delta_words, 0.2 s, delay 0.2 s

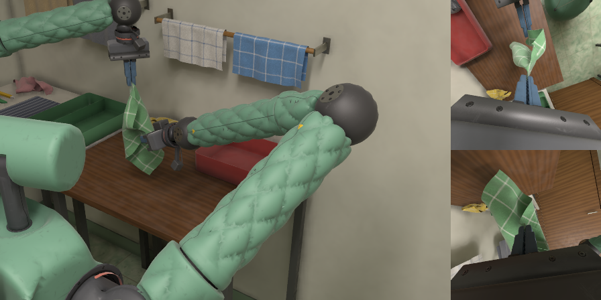R -221 701 1337, -67 41 62, -68 1 -73, 2. L -266 556 1420, 0 100 0, -95 0 -32, 2. Camera 903, 1 48 88, 100 -2 0

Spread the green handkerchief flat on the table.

R right 21 up 16 near 23 tipnear 10 ccw 2 tipright 11 open 1 L left 16 down 16 near 9 ccw 9 open 1
